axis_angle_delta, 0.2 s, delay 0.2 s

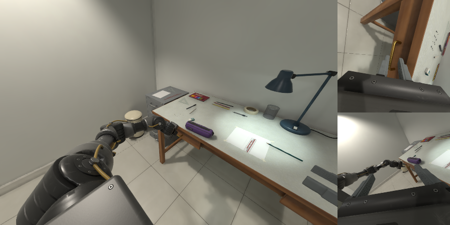R 479 -70 400, 25 96 -7, 90 -26 -34, 110. L 639 531 70, 62 31 -72, 76 0 65, 24. Camera 114 64 683, 60 60 -53, 71 -71 0

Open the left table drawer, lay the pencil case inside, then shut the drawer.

right position: 0.0 0.0 0.0; rotation: 0.82 -0.30 0.49 0.1
left position: 0.4 0.3 -0.3; rotation: 0.00 -0.79 -0.61 0.2
